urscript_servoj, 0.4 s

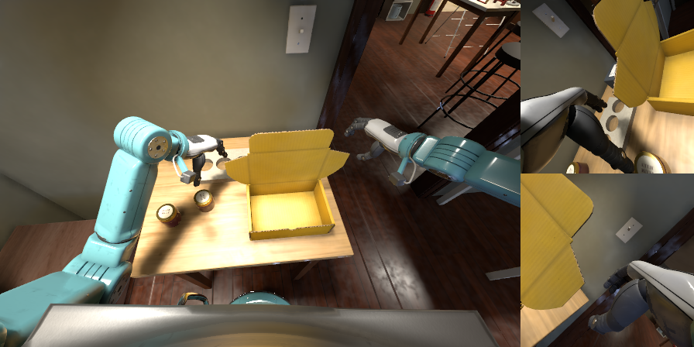R joints 51 71 -65 113 28 -21 46, 536 -267 955, 41 20 -89, 80 39 46, 58, tips 15 10 124, 21 84 126, 4 83 125. L joints 25 14 -17 120 25 -94 -2, 470 145 927, 3 1 -100, -86 51 -2, 96, tips 15 12 123, 21 -106 124, 4 -106 125. Torso joints 325. Base. Camera 134 1 1371, 58 1 -81, 1 -100 0
servoj([0.8880, 1.2309, -1.1281, 1.9670, 0.4891, -0.3584, 0.8113]) # right
rq_move(101) # right
set_thumb([0.015, 0.010, 0.124]) # right
set_index([0.021, 0.084, 0.126]) # right
set_middle([0.004, 0.083, 0.125]) # right
servoj([0.4339, 0.2501, -0.2901, 2.0979, 0.4286, -1.6355, -0.0335]) # left
rq_move(0) # left
set_thumb([0.015, 0.012, 0.123]) # left
set_index([0.021, -0.106, 0.124]) # left
set_middle([0.004, -0.106, 0.125]) # left
set_torso([0.325])
set_base([0.000, 0.000, 0.0000])

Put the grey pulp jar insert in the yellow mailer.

servoj([0.8890, 1.2309, -1.1286, 1.9670, 0.4908, -0.3593, 0.8104]) # right
rq_move(137) # right
set_thumb([0.015, 0.017, 0.124]) # right
set_index([0.021, 0.079, 0.125]) # right
set_middle([0.004, 0.080, 0.125]) # right
servoj([0.5779, 0.2815, -0.3062, 1.7802, 0.6797, -1.4916, -0.3683]) # left
